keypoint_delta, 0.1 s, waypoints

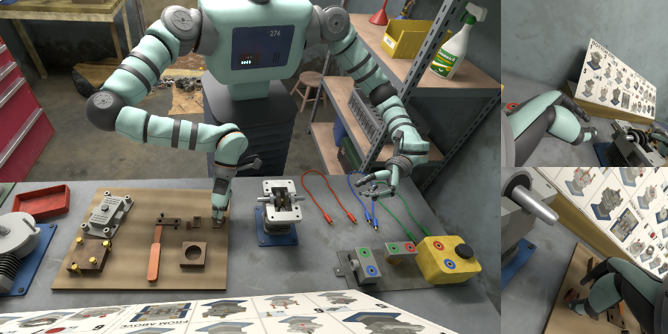R -38 624 418, 0 100 0, -27 0 -96, 18, tips 13 18 105, 13 61 106, 5 37 63. L 314 520 441, -96 26 -9, -9 0 100, 5, tips 13 -26 104, 13 -52 105, 5 -37 62. Base. Camera 678, 4 72 69, 100 -6 0

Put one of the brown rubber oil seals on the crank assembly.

R501505500500500501499500501t500500500i500500500m501500500 L499500499501500506501500497t500500500i500500500m499500500 B500500500
